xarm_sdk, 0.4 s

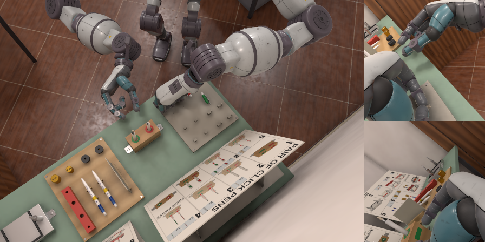R 796 -12 853, 74 67 -5, 67 -74 0, 17, tips 21 32 154, 23 84 155, 9 54 93. L 730 118 807, 0 1 -100, -61 80 0, 0, tips 24 -48 134, 28 -66 135, 9 -55 93. Base. Camera 1156 226 1838, -34 -5 -94, -17 99 0
right.set_servo_cartesian([796.4, -12.0, 852.7, 177.4, -86.9, 44.9])
right.set_gripper_position(121)
right.move_thumb(21.4, 31.7, 153.5)
right.move_index(22.8, 83.8, 154.9)
right.move_middle(8.5, 54.5, 93.2)
left.set_servo_cartesian([729.7, 118.0, 807.5, 179.9, 0.4, -142.7])
left.set_gripper_position(0)
left.move_thumb(24.3, -48.1, 133.6)
left.move_index(28.0, -66.0, 135.5)
left.move_middle(8.8, -54.6, 92.9)
base.move(0.0, 0.0, 0.0)

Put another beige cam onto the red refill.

right.set_servo_cartesian([796.6, -11.9, 852.5, 177.5, -86.9, 44.8])
right.set_gripper_position(120)
right.move_thumb(21.6, 31.7, 153.6)
right.move_index(22.3, 84.1, 155.1)
right.move_middle(8.5, 55.1, 93.1)
left.set_servo_cartesian([729.5, 118.0, 806.7, 179.9, 0.4, -142.7])
left.move_thumb(24.2, -51.0, 131.8)
left.move_index(27.9, -63.1, 133.6)
left.move_middle(8.8, -53.6, 88.9)
base.move(-0.1, 0.1, 0.0)
